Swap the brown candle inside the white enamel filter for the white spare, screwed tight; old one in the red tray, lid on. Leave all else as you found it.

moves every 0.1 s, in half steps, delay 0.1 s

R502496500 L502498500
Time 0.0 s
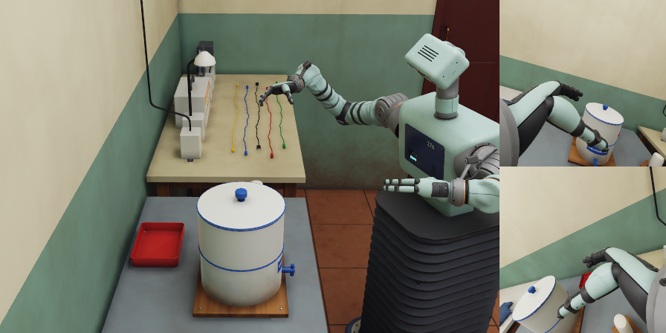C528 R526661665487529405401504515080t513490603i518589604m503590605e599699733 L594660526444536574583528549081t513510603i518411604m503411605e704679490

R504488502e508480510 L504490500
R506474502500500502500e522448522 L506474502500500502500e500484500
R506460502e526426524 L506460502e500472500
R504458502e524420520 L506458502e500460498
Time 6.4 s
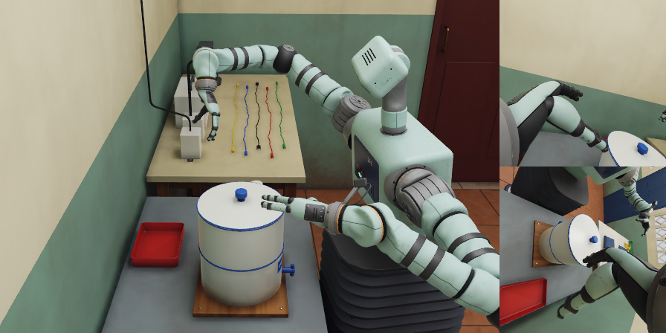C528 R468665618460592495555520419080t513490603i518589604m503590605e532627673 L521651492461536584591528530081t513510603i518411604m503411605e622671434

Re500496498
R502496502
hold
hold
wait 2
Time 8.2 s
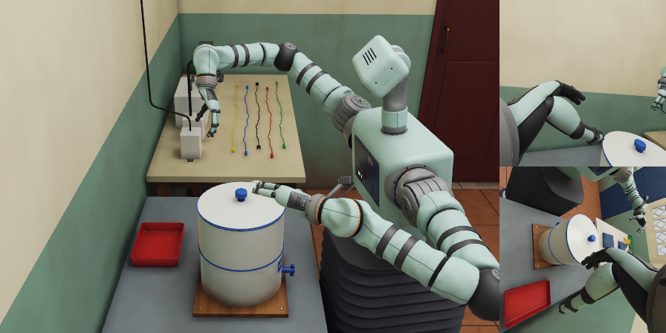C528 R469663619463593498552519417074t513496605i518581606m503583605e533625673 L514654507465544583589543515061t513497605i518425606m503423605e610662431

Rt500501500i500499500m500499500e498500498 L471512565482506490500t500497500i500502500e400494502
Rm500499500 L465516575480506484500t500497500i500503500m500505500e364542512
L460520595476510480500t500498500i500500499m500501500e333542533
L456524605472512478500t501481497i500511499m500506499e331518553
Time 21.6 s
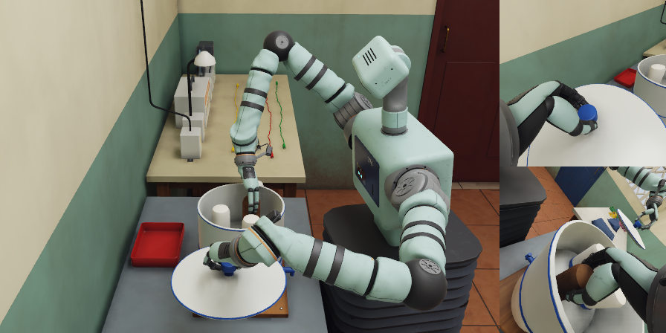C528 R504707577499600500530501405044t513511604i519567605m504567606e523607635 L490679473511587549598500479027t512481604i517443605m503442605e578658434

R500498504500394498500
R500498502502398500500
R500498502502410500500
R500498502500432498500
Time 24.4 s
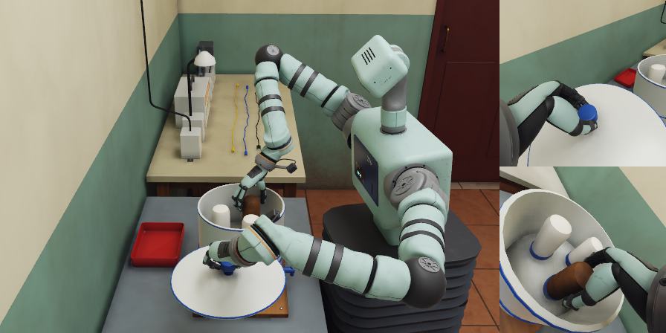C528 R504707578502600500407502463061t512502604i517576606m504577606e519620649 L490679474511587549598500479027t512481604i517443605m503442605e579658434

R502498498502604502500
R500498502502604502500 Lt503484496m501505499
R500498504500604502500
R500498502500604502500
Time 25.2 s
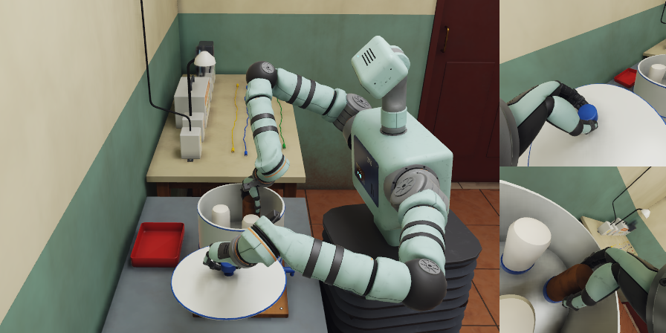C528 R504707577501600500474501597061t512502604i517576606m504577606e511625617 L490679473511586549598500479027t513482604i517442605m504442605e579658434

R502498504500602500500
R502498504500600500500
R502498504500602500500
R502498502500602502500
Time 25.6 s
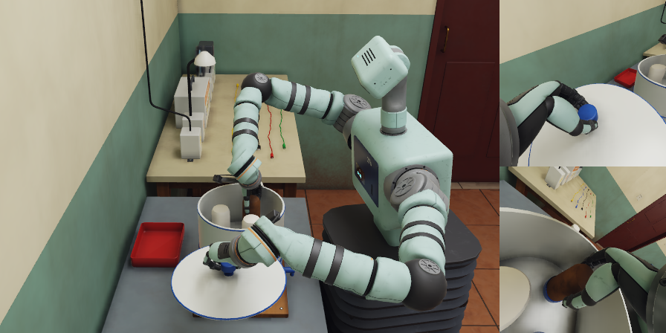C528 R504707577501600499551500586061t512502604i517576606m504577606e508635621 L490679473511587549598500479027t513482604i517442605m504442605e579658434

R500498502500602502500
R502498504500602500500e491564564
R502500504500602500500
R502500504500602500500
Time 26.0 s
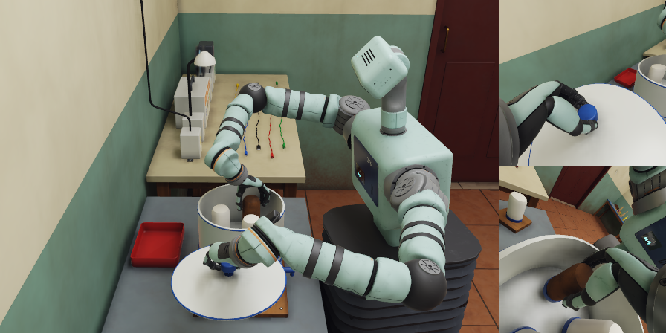C528 R504707577500600500597500525061t512502604i517576606m504577606e506648634 L490679473511586549598500479027t513482604i517442605m504442605e579658434

R502498504498602500500
R502496504498590500500
R504496504500574500500
R504498502500542500500
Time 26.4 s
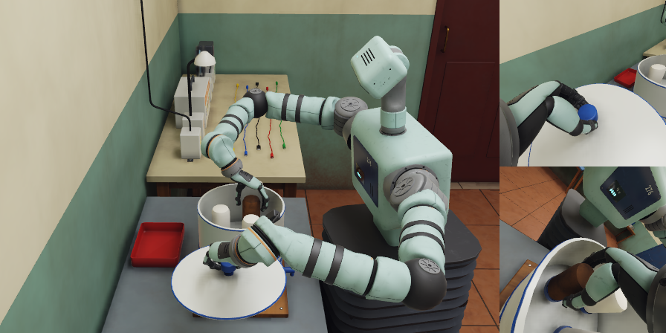C528 R504707577500600500593500464061t512502604i517576606m504577606e509655647 L490679473511587549598500479027t513482604i517442605m504442605e579658434

R502498502500514500500
R502498500
hold
R502498502t500503500i500498500m500498499
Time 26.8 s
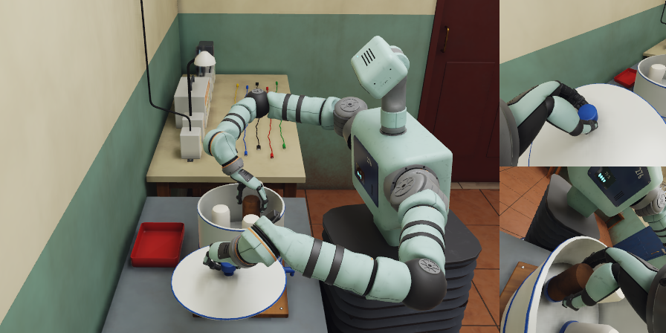C528 R504707577500600500588500453061t512502604i517576606m504577606e511657652 L490679473511586549598500479027t513482604i517442605m504442605e579658434

Rt500505500i500496500m500495499
R502498504500498500500t500505500
Rt500505500i500496500m500495500
Rt500505500i500496500m500495500
Ri500496500m500495500
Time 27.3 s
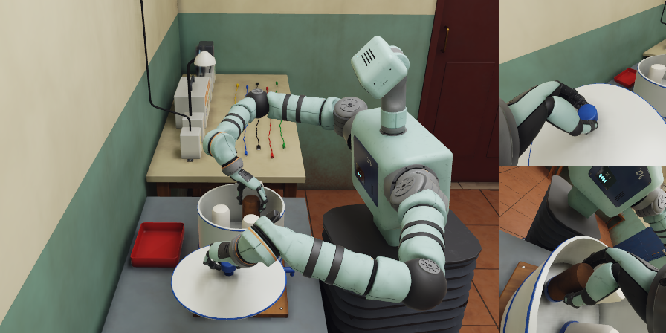C528 R504707577500600500588500453051t513508604i517572605m504571605e510657652 L490679473511587549598500479027t513482604i517442605m504442605e579658434

Rt500504500i500501500m499500500
R502496502t500501500i501500500m499500500
R502496502498498500500t501511499i500494500m500497500
R502496502498490500500t501521497i500486499m500492499
R504498502500476500500t502528494i499482497m501490498
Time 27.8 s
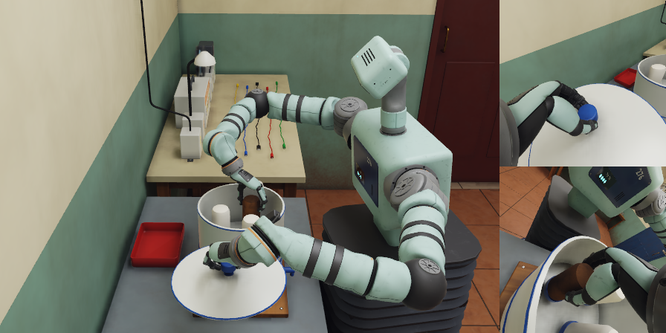C528 R504707577500600500589500455047t513511604i518571606m503570605e510657651 L490679473511587549598500479027t513482604i517442605m504442605e579658434

R504498502500452502500t501526494 Lt501484496m500505498
R502496502500428502500t502528493i500481497m501490498
R502496502500410500500i500482497
R502496502500400500500
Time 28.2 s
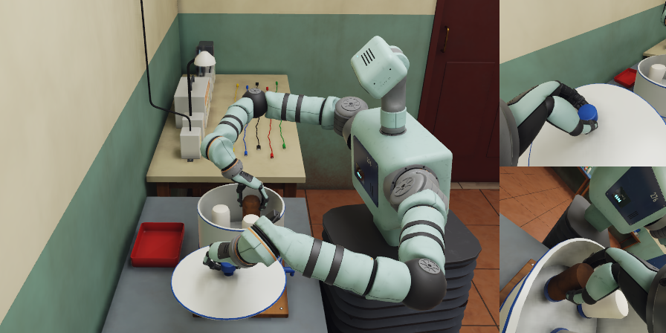C528 R504707577499600499599501488044t513512605i518569605m503569605e508653643 L490679473511587549598500479027t513482604i517443605m503442605e579658434

R504496502500394500500
R504496504500392502500
R504496504500394502500
R502496504500394500500
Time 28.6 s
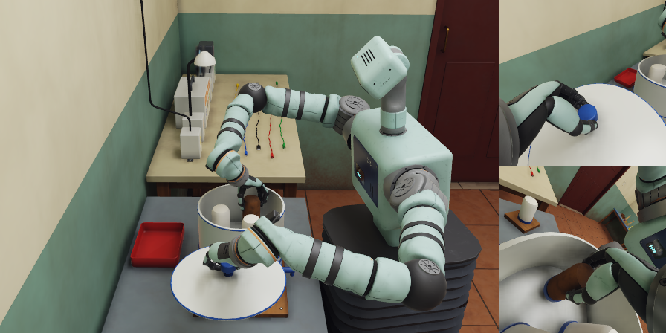C528 R504707577500600499579501562044t513512605i518569605m503568605e506642627 L490679473511586549598500479027t513482604i517443605m503442605e579658434

R502496504500392500500
R502498504500392500500
R502496504500394500500
R502496504500394500500
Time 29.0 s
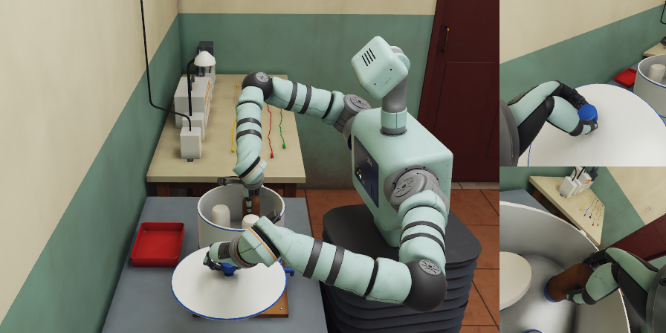C528 R504707577500600500499500600044t513511605i518569605m503568605e511627617 L490679473511586549598500479027t513482604i517443605m503442605e578658434

R500496504500392500500
R500496504500394500500
R500496504498394500500
R500496504498394500500e509484560
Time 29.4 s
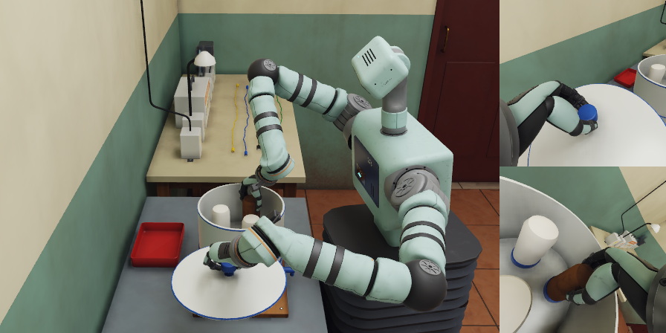C528 R504707577500600501426500567044t513511605i518568605m503567605e514619622 L490679473511586549598500479027t513482604i517443605m503442605e578658434

R500498504500394500500
R500498504498394500500
R500496504498394498500
R500496502498394498500
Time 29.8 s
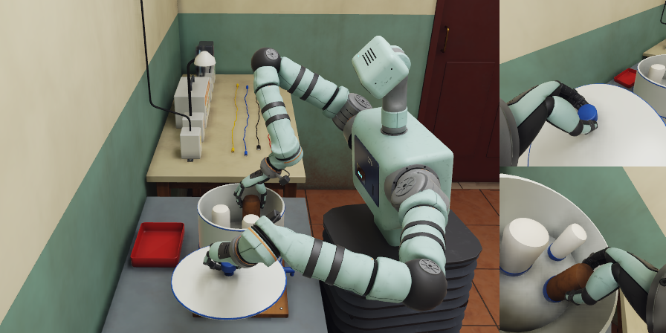C528 R504707577500600501400500502044t514511605i518568605m504567605e516617634 L490679473511586549598500478027t513482604i517443605m503442605e578658434

R502498502498394500500
R502498504498394500500e531500567
R502498504498402498500e527486534
R504500502498410496500
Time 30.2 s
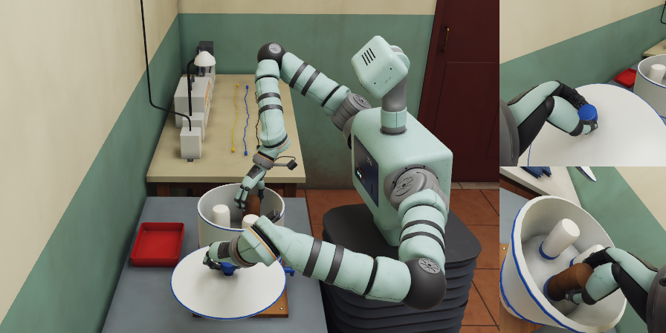C528 R504707577500600502430501429044t514511605i518569605m504568605e522618653 L490679473511586549598500479027t513481604i517443605m503442605e578658434

R502498500498428498500
R498496500496456502500e514434412
R498494500496472502500e505472450
R500496500500474498500e496494476
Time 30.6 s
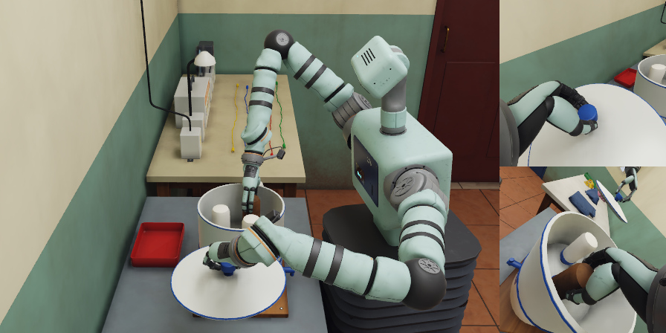C528 R504706577499600500478500402044t514511604i518569605m504568605e527605641 L490679473511586549598500479027t513482604i517443605m503442605e578658434

R502498502500474498500
R502496502500476498500
R502496502500476498500
R502498502500474500500e492508490
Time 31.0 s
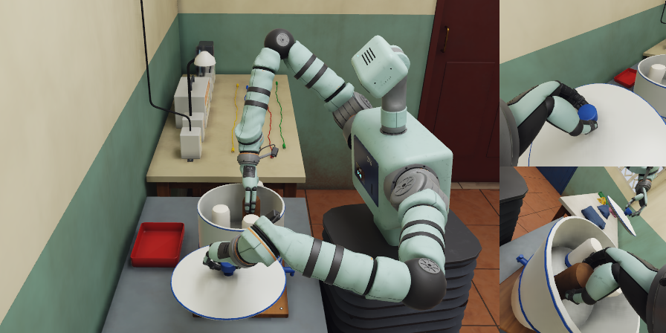C528 R504706577500600501498501400044t514512604i518569605m504568605e526605638 L490679473511586549598500479027t513482604i517443605m503442605e579658434

R502496502500462500500
R502496502500430500500
R502498500500404500500
R502496502500394500500e469528445
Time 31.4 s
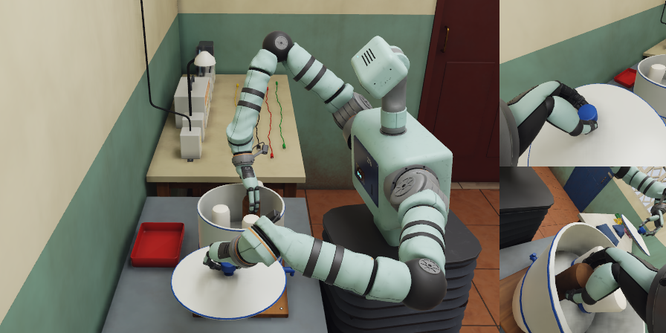C528 R504706577499600500540501408044t514512604i518569605m503568605e522608632 L490679473511587549598500479027t513482604i517443605m503442605e579658434

R502496502500400500500
R502498502500412500500
R502498504500434500500
R502498504500466500500
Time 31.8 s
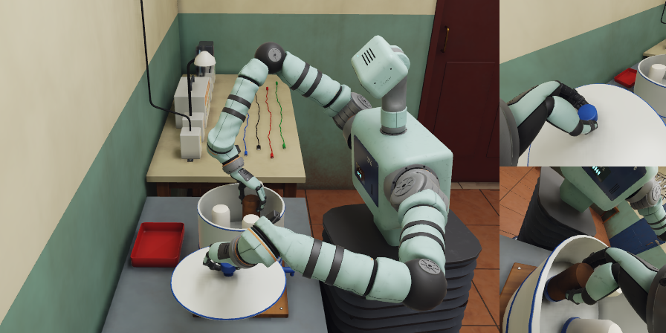C528 R504706577499600500590501457044t514512604i519569605m503568605e518613623 L490679473511586549598500479027t513482604i517443605m503442605e579658434

hold
Rt500528493
hold
Rt500517497i499489499m500494499
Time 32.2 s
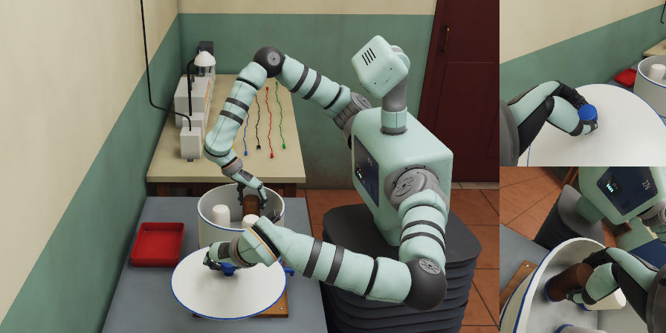C528 R504706577500600500594500465044t513512604i519569605m503568605e517613622 L490679473511586549598500479027t513482604i517443605m503442605e579658434

R502496502t501503500i500498500m500499500
Rt501499500i500501500m500501500
Rt501499500i500501500m500501500
Rt501498500i500502500m500502500
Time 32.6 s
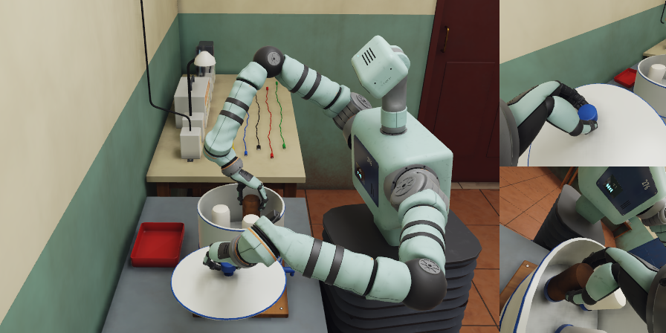C528 R504706577500600500594500465048t513510605i519571605m503570605e517613622 L490679473511586549598500479027t513482604i517443605m503442605e579658434

Rt501498500i500502500m500502500
R502498502498510500500t500491500i500507500m500508500
R502498502498528500500t500492500i499507500
R504498504500552500500t499495500i499504500m500504500
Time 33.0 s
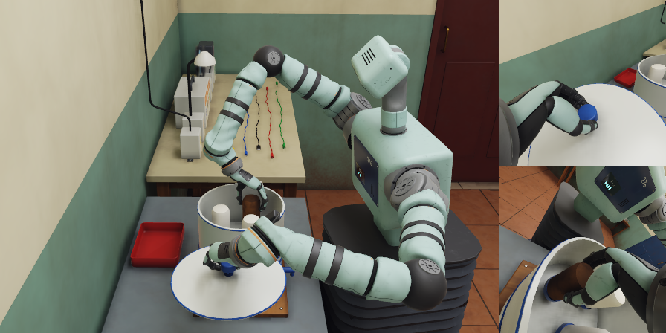C528 R504706577500600500590500456060t513503605i519577605m503576605e518613624 L490679473511586549598500479027t513482604i517443605m503442605e579658434

R504496504500578500500i499499500e517478536
R502496502500596500500
R502496502500602500500
R502498504500604500500
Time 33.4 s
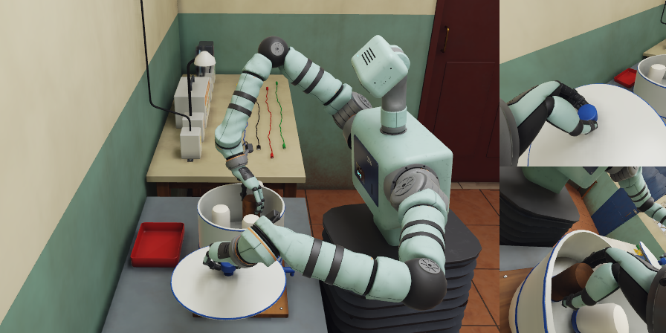C528 R504706577500600501541501409062t513502605i518576605m503577605e523607633 L490679473511586549598500479027t513482604i517443605m503442605e579658434

R502498502498604502500
R500496500498602502500
R500496500498602502500e497538574
R502500504500602500500e480580588
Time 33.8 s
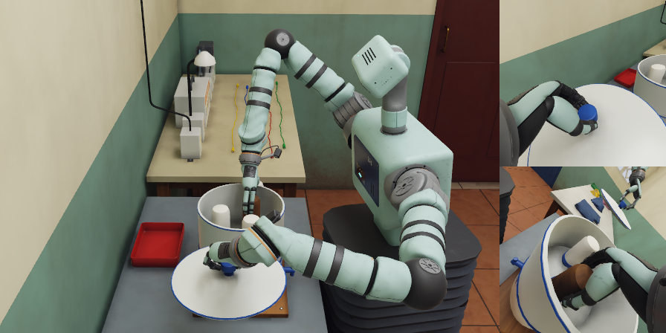C528 R504706576500600500464499407061t513502605i518576605m503577605e526609646 L490679473511586549598500479027t513482604i517443605m503442605e579658434

R502500510502602498500e471578553
R498496508502604500500
R500494502500604502500
R502496498500604504500e472486402
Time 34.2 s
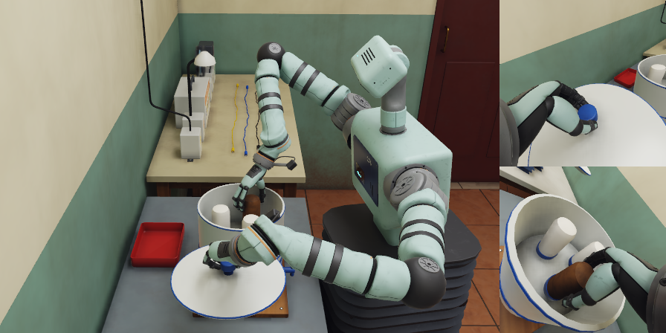C528 R504706578502600500409502460061t513502605i518576605m503577605e519618647 L490679474511587549598500479027t513482604i517443605m503442605e578658434

R500498498500604502500
R500498498500604502500
R500498502502604502500
R498498502502604502500
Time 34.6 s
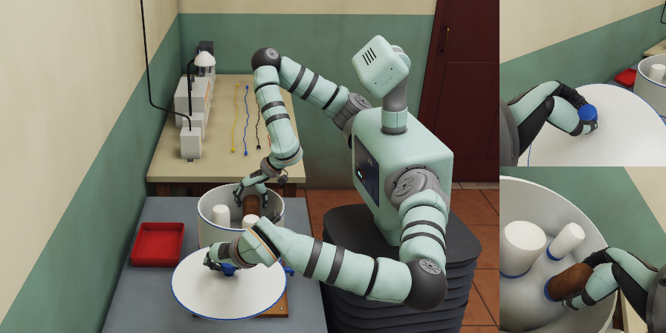C528 R504706577501600500404501527061t513502605i518576605m503577605e516617631 L490679473511586549598500479027t513482604i517443605m503442605e579658434

R500498502502604502500
R502498500500602500500
R502496500500602500500
R500498502500602500500
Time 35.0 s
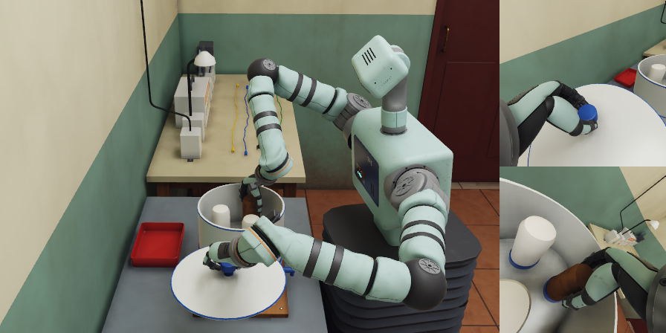C528 R504706577501600499452501588061t513502605i518576605m503577605e513621618 L490679473511587549598500479027t513482604i517443605m503442605e578658434

R500498502500602500500
R502498504500602500500
R502498504500602500500
R502498504500602500500
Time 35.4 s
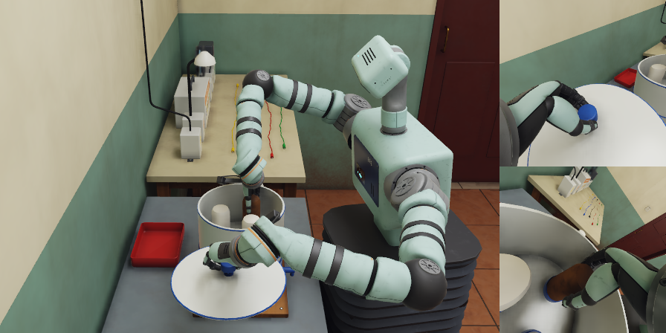C528 R504706577501600499529501596061t513502605i518576605m503577605e510629617 L490679473511586549598500479027t513482604i517443605m503442605e579658434

R502498504500602500500
R502498502500602500500e487562556
R502498502500602500500
R502498504500602500500e499566574
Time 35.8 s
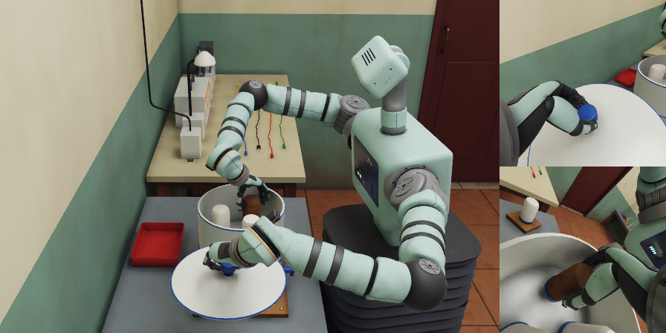C528 R504706577500600499593500537061t513502605i518576605m503577605e506645632 L490679473511586549598500479027t513482604i517443605m503442605e579658434

R502498504500602500500
R502498504500596500500
R502498504500586500500
R504498502500564500500
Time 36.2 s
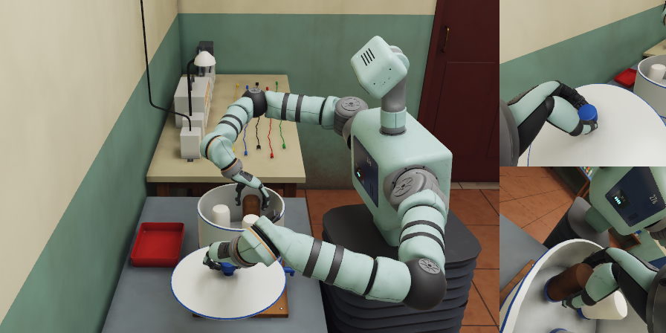C528 R504706577500600500596500474061t513502605i518576605m503577605e508654645 L490679473511586549598500479027t513482604i517443605m503442605e579658434

R502498502500532500500
R502498502
hold
R502498502500500500500
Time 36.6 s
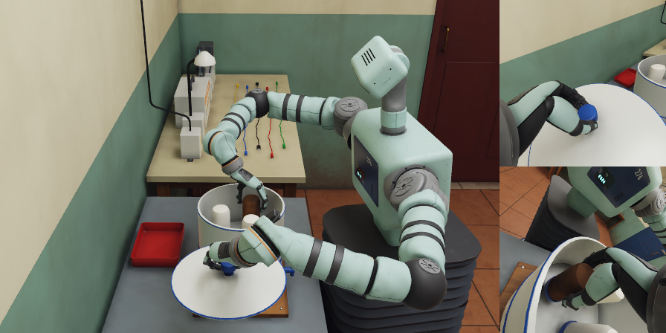C528 R504706577500600500588500453061t513502605i518576605m503577605e510657652 L490679473511586549598500479027t513482604i517443605m503442605e579658434

hold
Rt500504500i500496500m500496500
Ri500495500m500495500
Rt500504500
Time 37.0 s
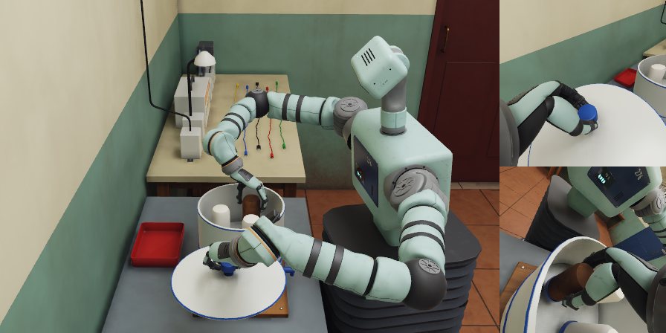C528 R504706577500600500588500453056t513505605i518573605m503574605e511657652 L490679473511586549598500479027t513482604i517443605m503442605e579658434

Rt500504500i500495500m500495500
Rt500504500i500495500m500495500
Rt500504500i500499500m500495500
Rt500504500i500501500m500498500
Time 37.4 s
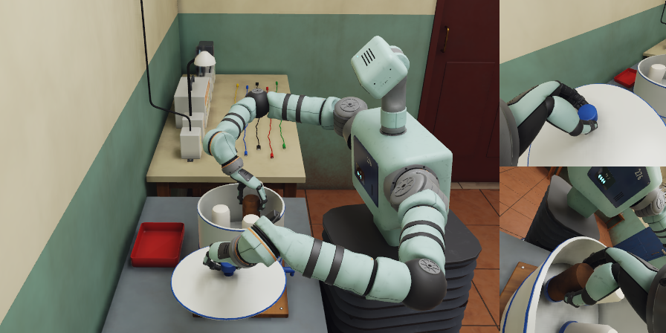C528 R504706577500600500588500453049t513508605i518570605m503570605e510657652 L490679473511586549598500479027t513482604i517443605m503442605e579658434

Rt500499500i500499500
R502498502500494500500t500508499i500493499m501497499
R502496502500486500500t501519497i500487498m501493498
R502496502498470502500t502528494i500481497m501490498
R502496504498444502500
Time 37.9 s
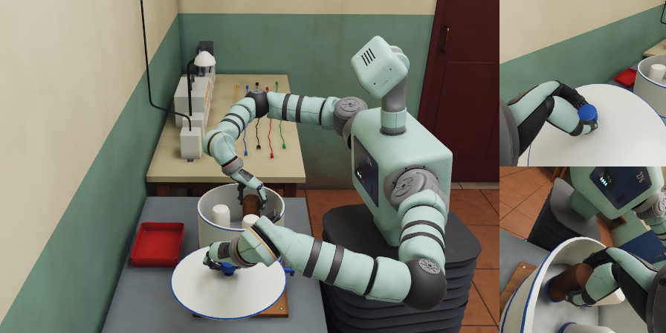C528 R504706577500600500591500458046t513510604i518569605m503569605e510656650 L490679473511586549598500479027t513482604i517443605m503442605e579658434

R502496504500422500500t501528494i499481497m500488498
R502496502502406500500t502527494
R502496502500398500500i499481497
R502496504500394500500
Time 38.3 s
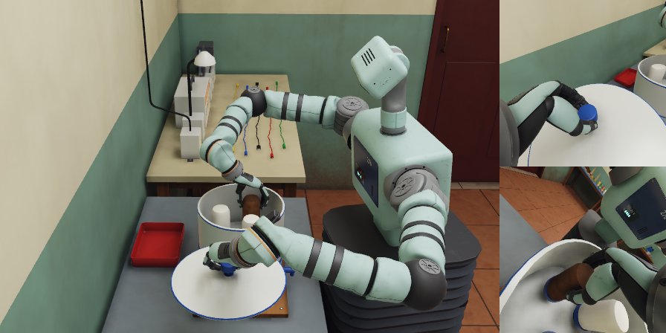C528 R504706577500600500599500512044t513511604i518569605m503568605e507650638 L490679473511586549598500479027t513482604i517443605m503442605e579658434

R502496504500392502500
R502496502500392502500
R502496504500394500500
R502496504500394500500
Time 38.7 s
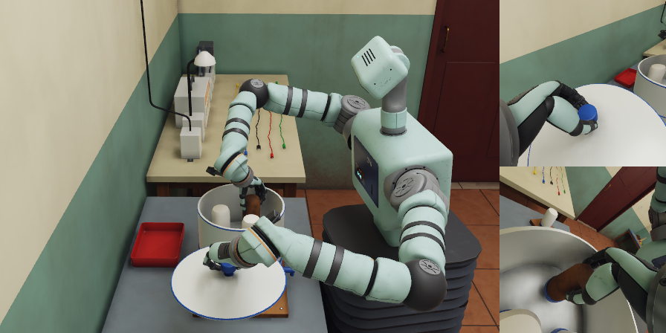C528 R504706577500600500551500586044t513511605i518568605m503567605e508634620 L490679473511586549598500479027t513482604i517443605m503442605e579658434

R502496504500394500500
R502496504500394500500
R500496504500394500500
R500496504500394500500
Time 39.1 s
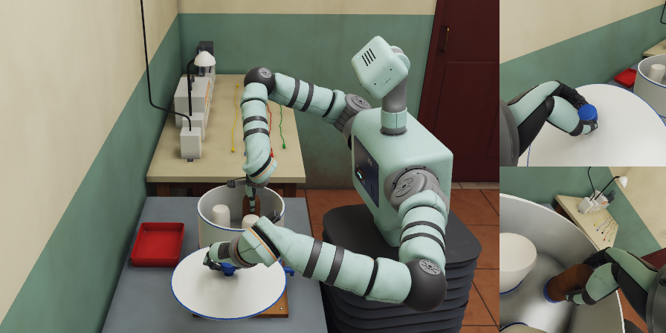C528 R504706577500600500472500596044t513510605i518568605m503567605e512624617 L490679473511586549598500479027t513482604i517443605m503442605e578658434

R500496504500394500500
R500498502500394498500e509480548
R502496502498394498500t502529493m501491498
R502496504498394500500
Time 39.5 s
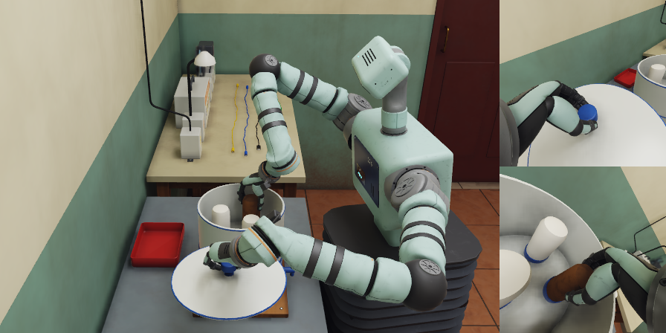C528 R504706577501600501411500545044t513510605i518567605m503566605e515618627 L490679473511586549598500479027t513482604i517443605m503442605e578658434

R502496502500394500500
R502496502500396500500
R502496502498394500500
R502496504498394498500
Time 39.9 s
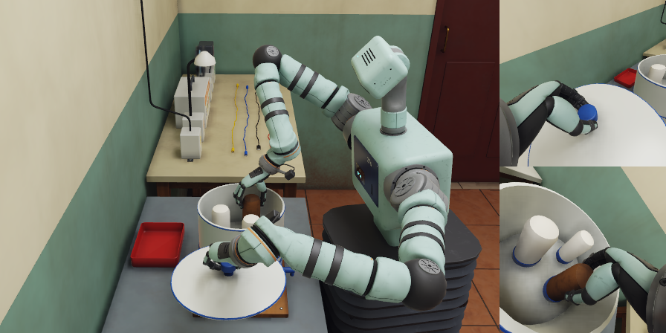C528 R504706577500600501403500476044t514510605i518567605m503566605e518618642 L490679473511586549598500479027t513482604i517443605m503442605e578658434

R502496504498400498500e531496559
R502496504498412498500
R506496502500420496500
R502494498498436500500
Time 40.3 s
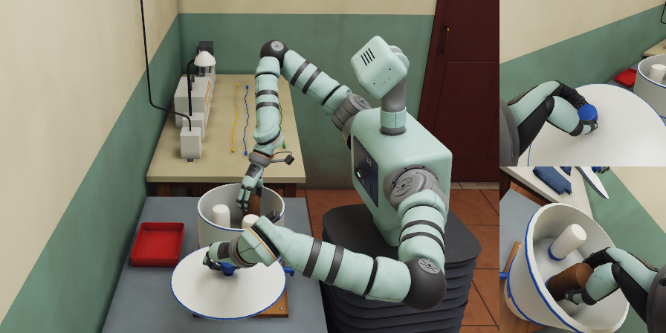C528 R504706577500600501446501416044t514511604i518569605m503568605e524616654 L490679473511586549598500479027t513482604i517443605m503442605e579658434

R498492500496458502500e515436416
R500492502498470500500e505470448
R502494502502474498500e498490472
R500494502502474498500
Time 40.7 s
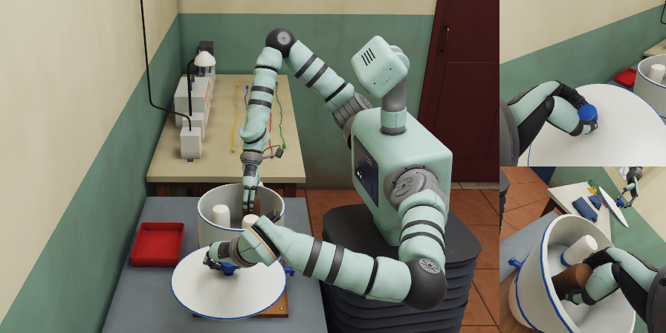C528 R504706577499600500484500401044t514511604i518568605m503567606e527605641 L490679473511586549598500479027t513482604i517443605m503442605e579658434

R502494502500474500500e496500486
R502494502500474500500
R502492504500472500500
R502492502500448502500
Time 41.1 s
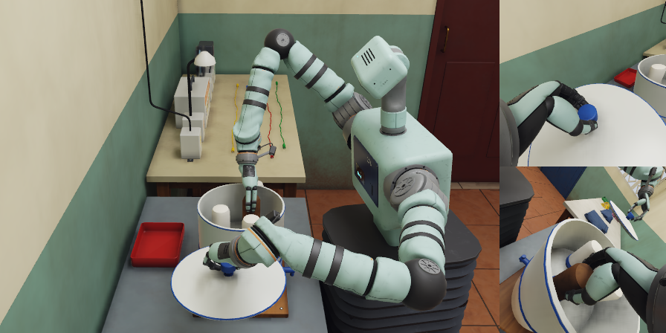C528 R504706577500600500502500400044t514511604i518568605m503567606e526605639 L490679473511586549598500479027t513482604i517443605m503442605e579658434

R502492502500416500500t500528493
R502492502500400500500
R502492502500396500500
R502490502500402500500
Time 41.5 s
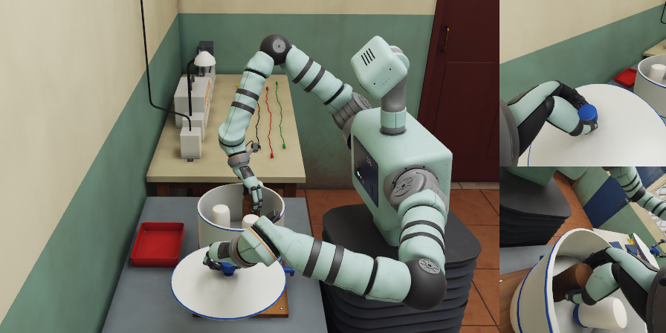C528 R504706577500600500563500423044t514511604i518568605m503567606e520610629 L490679473511587549598500479027t513482604i517443605m503442605e579658434

R502490504500416500500
R502492504500446500500
hold
R504498502500496502500
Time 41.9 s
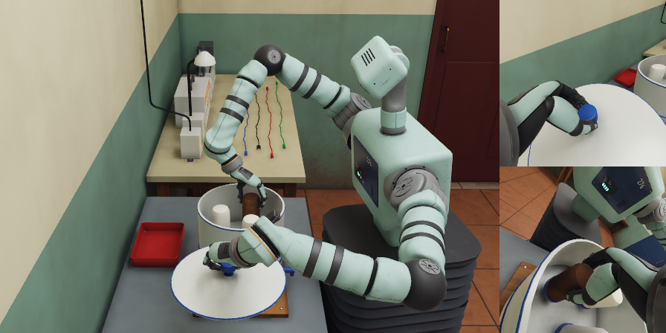C528 R504705577500600500593500463044t513511604i518568605m503567606e518613623 L490679473511586549598500479027t513482604i517443605m503442605e579658434

hold
R502494502
R502484502500506500500
R502470502500514500500
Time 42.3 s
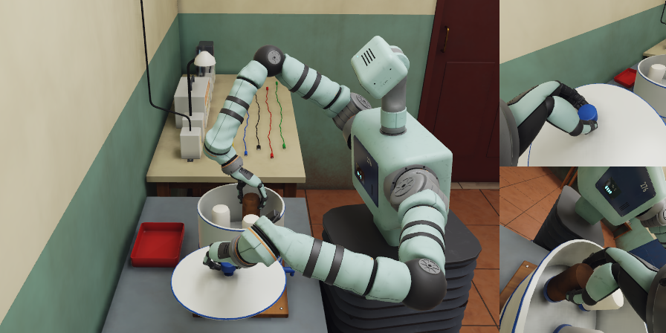C528 R504705577499600500594501465044t513511604i518568605m503567606e518613623 L490679473511587549598500479027t513482604i517443605m503442605e579658434

R504442504500526500500
R504412504500540500500
R504394502500548500500
R502390502498552500500
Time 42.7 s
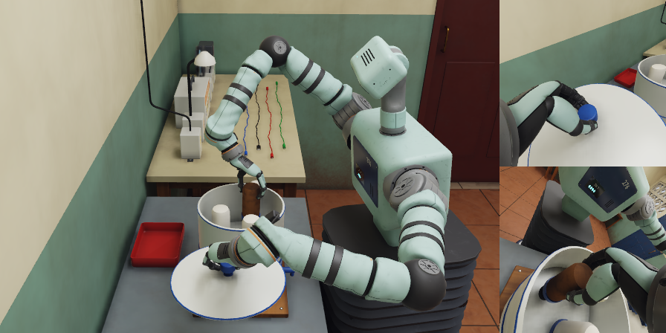C528 R504690577499600500582501443043t512511604i518568605m503566605e527602631 L490679473511586549598500479027t513482604i517443605m503442605e579658434

R500390504498554500500
R494390506498554498500t504528494e557460541
R470406513496558500500e541480547
R440428523490564502500e521502552
